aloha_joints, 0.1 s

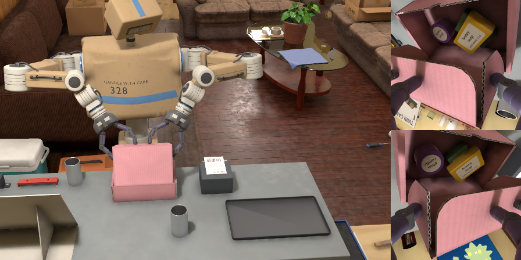R joints 109 32 -96 126 -55 -16 88, 412 -57 175, 43 50 -75, -22 87 45, 83, tips 0 -49 146, 0 50 147. L joints 107 41 -96 124 -51 -8 71, 420 89 175, 37 -55 -75, 32 83 -45, 83, tips 0 50 146, 0 -50 147. Torso joints 478. Base. Camera 1888 3 1142, -85 12 -52, 14 99 0
[1.863, 0.714, -1.669, 2.161, -0.884, -0.141, 1.239, 0.66, 0.000, 0.050, 0.146, 0.000, -0.050, 0.147, 1.905, 0.550, -1.681, 2.198, -0.954, -0.277, 1.529, 0.66, 0.000, -0.049, 0.146, 0.000, 0.050, 0.147, 0.478, 0.000, 0.000, 0.000]

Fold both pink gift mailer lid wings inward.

[1.827, 0.739, -1.683, 2.201, -0.858, -0.159, 1.142, 0.54, 0.000, 0.046, 0.146, 0.000, -0.049, 0.147, 1.866, 0.557, -1.697, 2.241, -0.932, -0.323, 1.444, 0.62, 0.000, -0.047, 0.146, 0.000, 0.048, 0.147, 0.478, 0.000, 0.000, 0.000]
